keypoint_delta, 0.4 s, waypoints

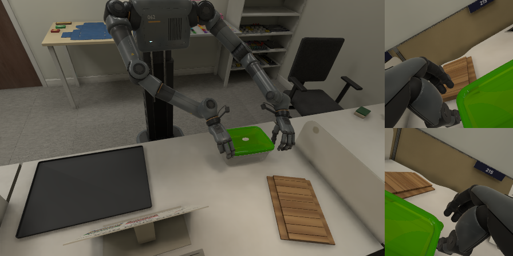R 207 697 608, 31 92 -25, 23 -33 -92, 42, tips 16 17 124, 26 76 124, 6 75 125, -13 40 67. L 456 699 668, -13 92 -37, -22 33 92, 42, tips 16 -17 124, 26 -76 125, 6 -76 124, -15 -76 121. Base. Camera 814, 5 68 73, 100 -7 0

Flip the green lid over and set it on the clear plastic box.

R504508505506496490502496498t507503499i500500500r500500499 L494507497501498489499498499t507498500i500500500m500500500r500501500 B500500500
